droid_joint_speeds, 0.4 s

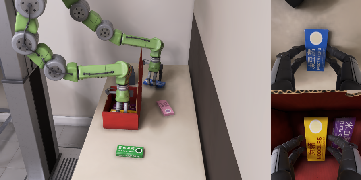R joints -15 -18 42 64 146 108 71, 427 -104 41, 0 0 -100, 0 100 0, 66, tips 18 -41 146, 18 41 146, -18 41 146, -18 -41 146. L joints 8 28 8 42 28 -94 -91, 578 268 20, 0 0 -100, 36 93 0, 52, tips 18 34 146, 18 -34 146, -18 -34 146, -18 34 146. Torso joints 825. Base. Camera 596 -1332 929, -7 85 -52, 100 9 0

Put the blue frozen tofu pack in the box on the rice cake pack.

[0.00, -0.21, 0.43, 0.19, -0.33, 0.60, -0.32, 0.48, 0.000, 0.000, 0.000, 0.000, 0.000, 0.000, 0.000, 0.000, 0.000, 0.000, 0.000, 0.000, -0.18, -0.15, 0.30, 0.19, 0.20, -0.46, 0.38, 0.70, 0.000, 0.000, 0.000, 0.000, 0.000, 0.000, 0.000, 0.000, 0.000, 0.000, 0.000, 0.000, 0.000, 0.000, 0.000, 0.000]
